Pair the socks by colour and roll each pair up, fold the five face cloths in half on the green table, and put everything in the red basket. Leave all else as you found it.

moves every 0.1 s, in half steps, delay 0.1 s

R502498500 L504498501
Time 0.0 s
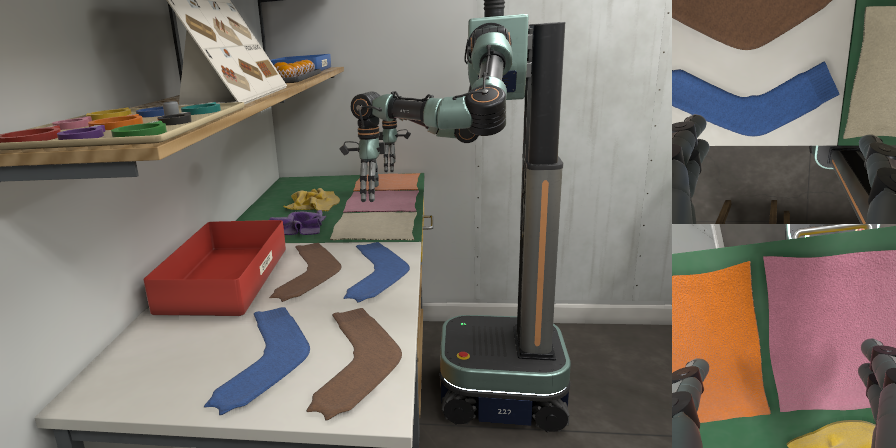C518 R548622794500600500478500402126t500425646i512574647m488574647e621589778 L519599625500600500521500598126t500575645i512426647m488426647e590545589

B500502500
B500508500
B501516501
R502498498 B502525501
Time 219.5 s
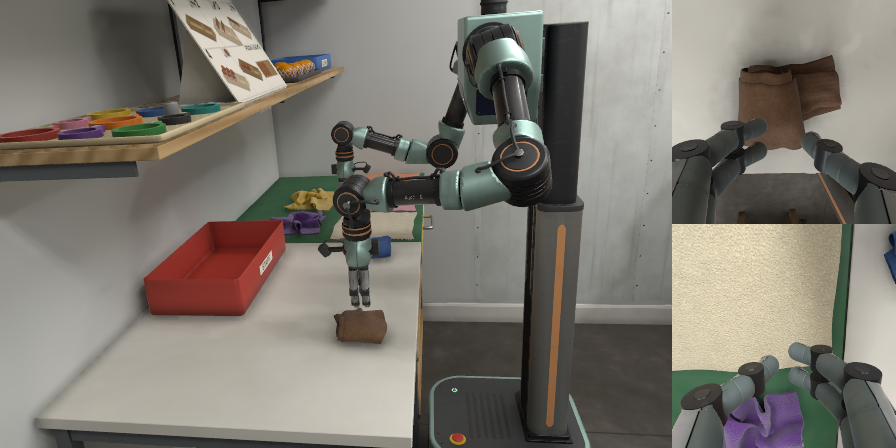C518 R501627685500600500483500401008t500487645i512512647m488511646e578586673 L506629518502599514511486598028t500524646i512478646m488478646e580558486

L496510479504504499500m500496500
L494514475506504501500
L495518473506506501500
L496522475506506499500
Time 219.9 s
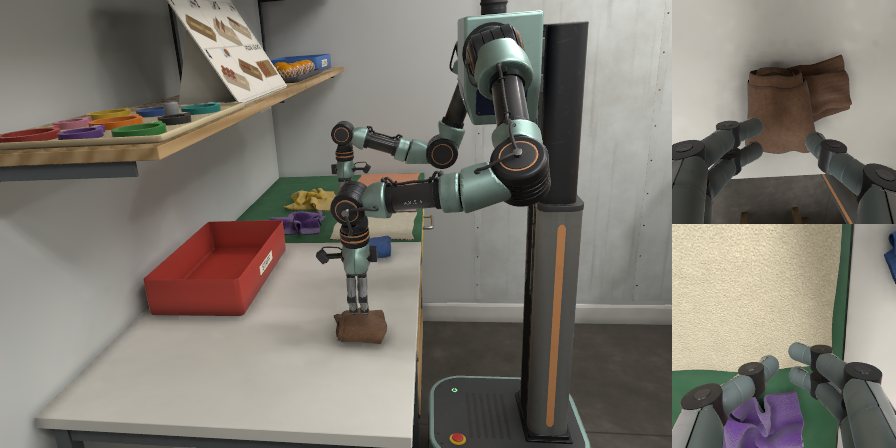C518 R501627685500600500483500401008t500487645i512512647m488511646e578586673 L505631514503599516514484598036t500527646i512474647m488474647e579557486

L497526481506506499500
L498530487506506499500
L499532496
L502532500
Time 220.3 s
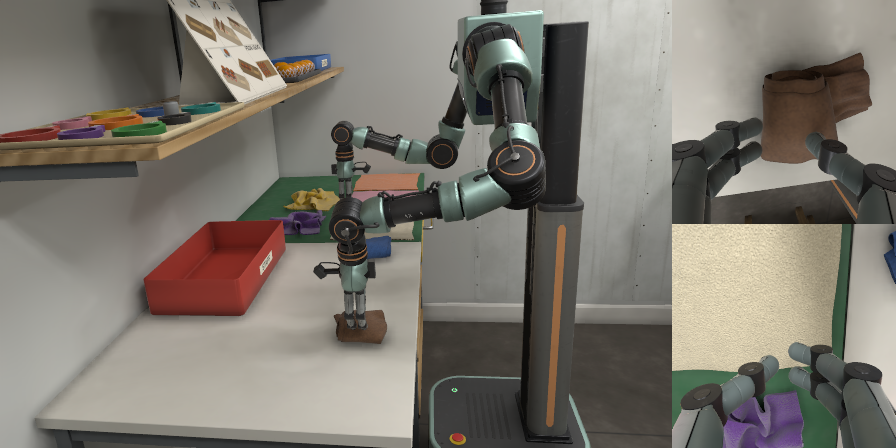C518 R501627685500600500483500401008t500487645i512512647m488511646e578586673 L504636509504598520517479596036t500527646i512474647m488473647e578560488

L504530503
L504528501
L502522500
L502518500
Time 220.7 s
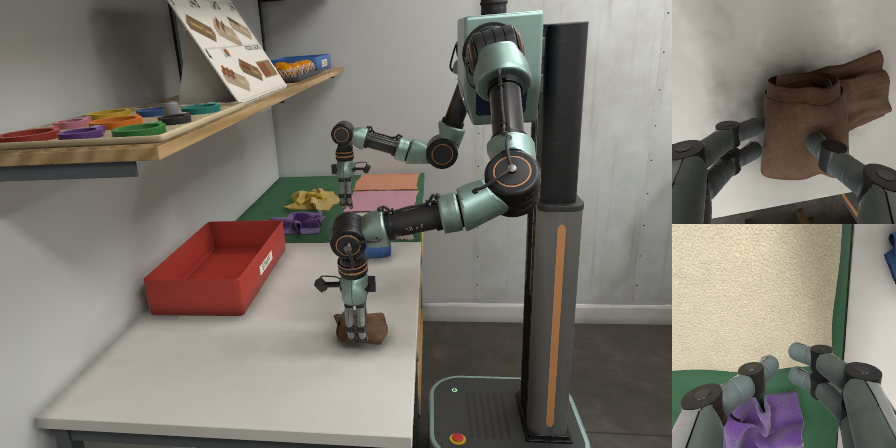C518 R501627685500600500483500401008t500487645i512512647m488511646e578586673 L504644509505598521518478596036t500527646i512474647m488473647e578565493

L502512500
L502508500
hold
hold
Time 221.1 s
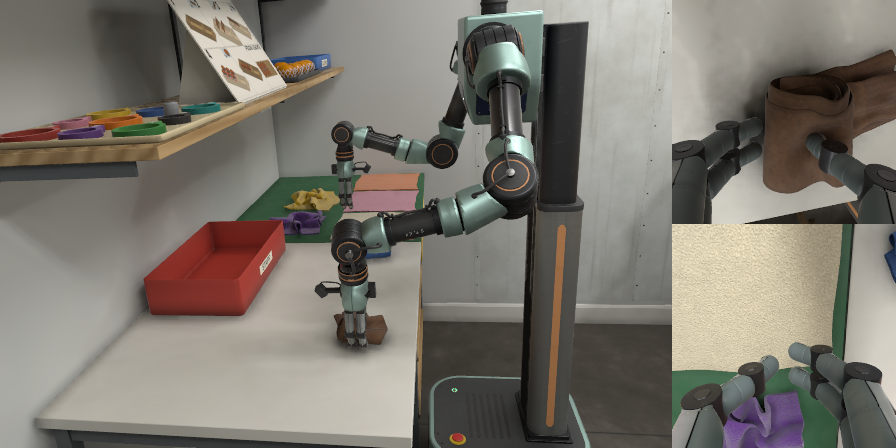C518 R502627685500600500483500401008t500487645i512512647m488511646e578586673 L504647509504598522518478596037t500528645i512474647m488473647e577567495

L504504503504500499500t500496500i500504500m500504500
L503504505511500498500t500495500i500505500m500505500
L503504505513500498500i500505500m500505500
L503502505513500498500t500496500i500505500m500505500
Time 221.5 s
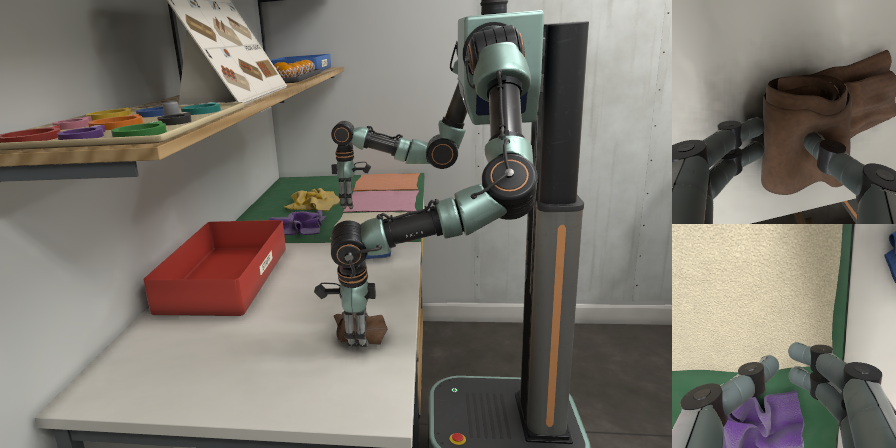C518 R502627685500600500483500401008t500487645i512512647m488511646e578586673 L504647510505597526518474595032t500525645i512476647m488476647e577567495

L503502505513500498500t500496500i500505500m500505500
L503502505513500498500t500496500i500505500m500505500
L505502505513500498500t500496500i500505500m500505500
L505502505513500498500t500496500i500505500m500505500
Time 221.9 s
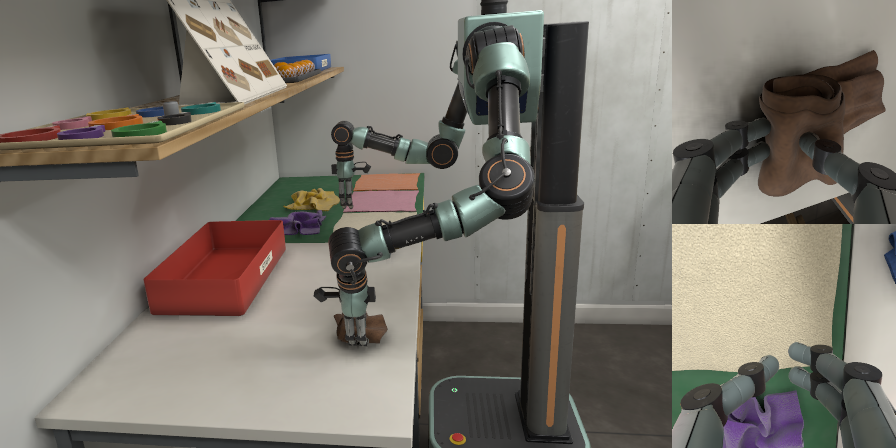C518 R502627685500600500483500401008t500487645i512512647m488511646e578586673 L504647510506594534518466592024t500522645i512481647m488481647e575567495

L505502507513500498500t500496500i500505500m500505500
L503502507513500496500t500496500i500506500m500506500
L503502507513500496500t500501500i500506500m500506500
L503502507513500498500i500506500m500506500
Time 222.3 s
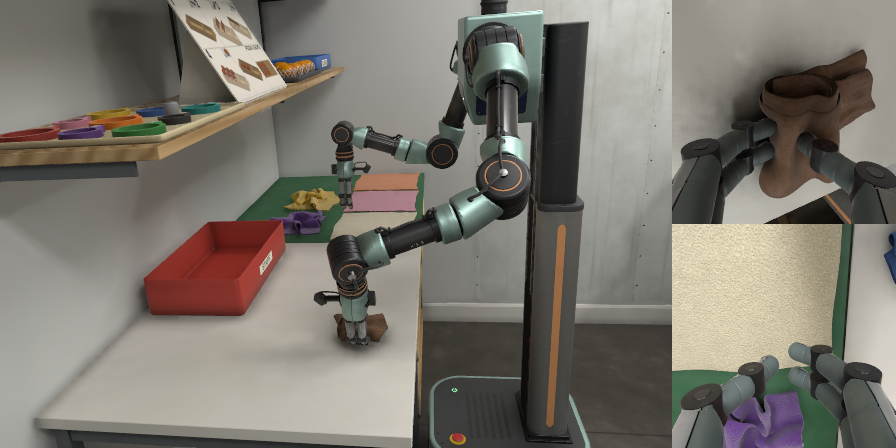C518 R501627685500600500483500401008t500487645i512512647m488511646e578586673 L504647511508590543517457588018t500520646i512485647m488485647e573567495

L505500507513500498500t500500499i500507499m500507499
L505500507513500498500i500507499m500507499
L503500505509500497500t500499499i500507499m500507499
Lt500499500i500506500m500506500
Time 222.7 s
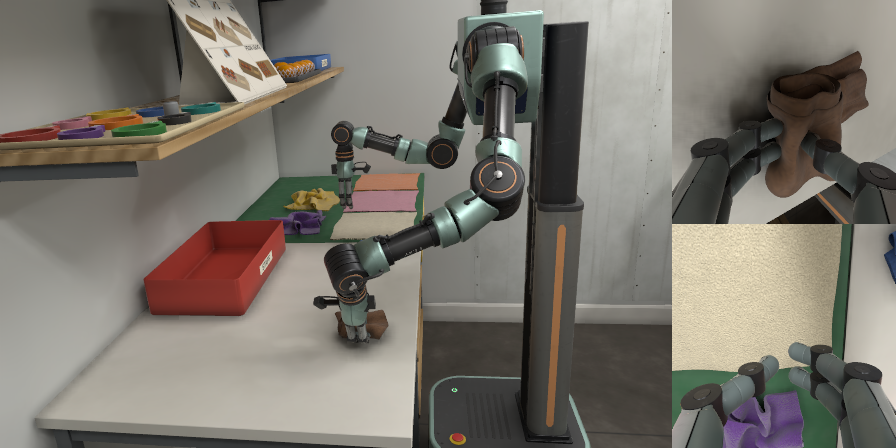C518 R501627685500600500483500401008t500487645i512512647m488511646e578586673 L504647512510585551516448584015t500523646i512491647m488491647e571568496

Lt500499500i500506500m500506500
Li500502499m500502499
Lt500493498i500504498m500504498
Lt500489497i500507497m500507497
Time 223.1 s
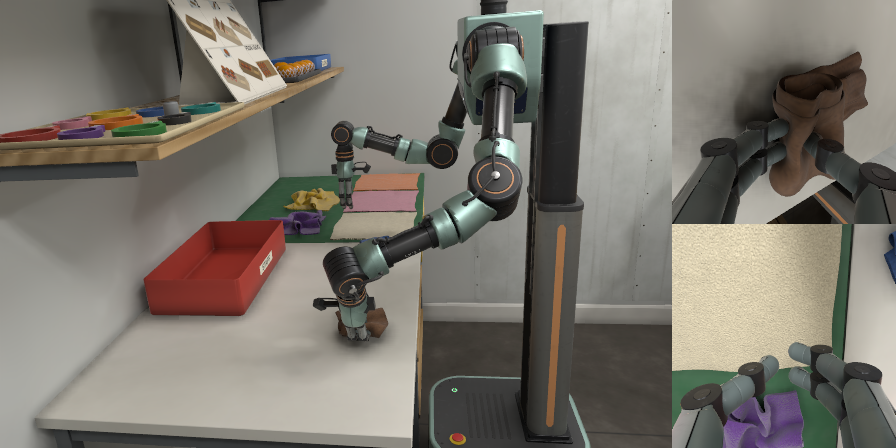C518 R501627685500600500483500401008t500487645i512512647m488511646e578586673 L504647513511584553516446582011t500524646i512496647m488496647e570568497

Lt500487496i500508496m500508496
Li500507497
Lm500507497
hold
L502498502498500502500
L502494502494500501500
L504490503489498502500
L504484501483496503500
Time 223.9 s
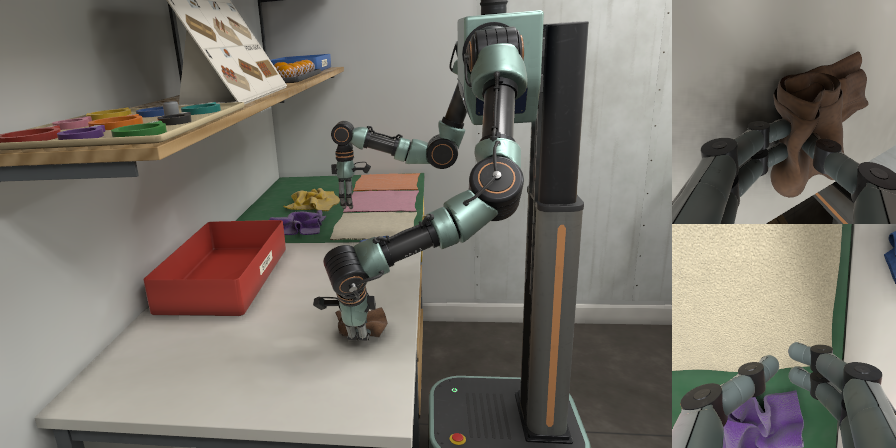C518 R501627685500600500483500401008t500487645i512512647m488511646e578586673 L504647513510585552516447583008t500523646i512498646m488497647e571568497

L504480501475496504500
L501474504471496503500t500490497
L501474506469496505500
L503474507469494505500
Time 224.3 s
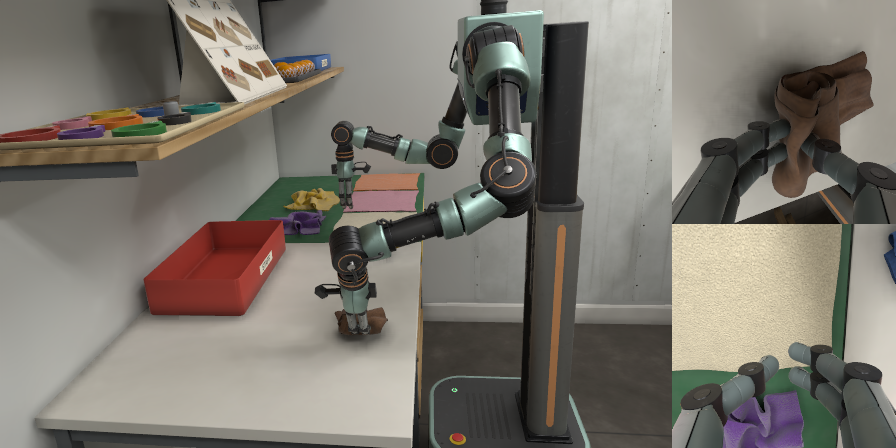C518 R502627685500600500483500401008t500487645i512512647m488511646e578586673 L504644513507592537515462591008t500522646i512497647m488497647e576565493

L503476505469494505500
L504478503469496505500
L503480507469494505500
L503480509469492503500
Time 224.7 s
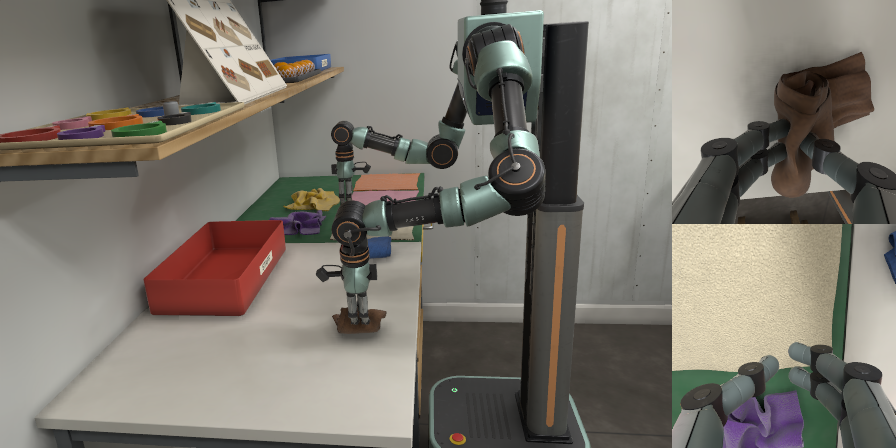C518 R501627685500600500483500401008t500487645i512512647m488511646e578586673 L505639513503599515512485598007t500522646i512497647m488497647e580564491

L500480512467490502500
L499480516469490503500
L500482522469490501500i500507497
L500484524469488501500
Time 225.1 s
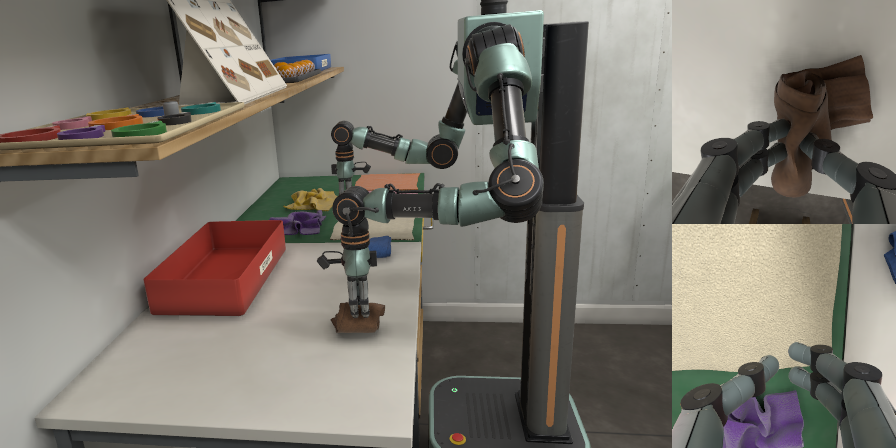C518 R501627685500600500483500401008t500487645i512512647m488511646e578586673 L504636514500600495507505600007t500521645i512497647m488497647e581571499

L499488526467488500500
L499492528467488500500t500491497
L499496530468488498500
L500500535468488496500
